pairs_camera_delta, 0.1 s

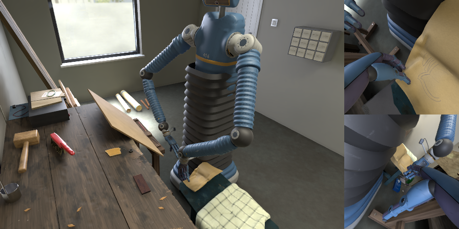R 18 315 1829, 13 93 33, 49 23 -84, 116, tips 16 -20 141, 26 152 119, 4 172 118, -17 156 119. L 116 475 1624, 28 96 -5, 40 -17 -90, 33, tips 15 -33 144, 23 -81 142, 6 -81 142, -10 -82 138. Camera 1569, 1 -88 -48

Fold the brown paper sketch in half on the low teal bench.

R: position x=+0 y=+0 z=+0 rotation rx=+0.0 ry=+0.0 rz=+0.1 thumb thumb_x=+0 thumb_y=+0 thumb_z=+0 index index_x=+0 index_y=+0 index_z=+0 middle middle_x=+0 middle_y=+0 middle_z=+0 ring ring_x=+0 ring_y=-1 ring_z=+0 | L: position x=+1 y=+2 z=-1 rotation rx=+0.0 ry=+0.0 rz=-0.1 grip=-1 thumb thumb_x=+0 thumb_y=+0 thumb_z=+0 index index_x=+0 index_y=-1 index_z=+0 middle middle_x=+0 middle_y=+1 middle_z=+0 ring ring_x=+0 ring_y=+0 ring_z=+0
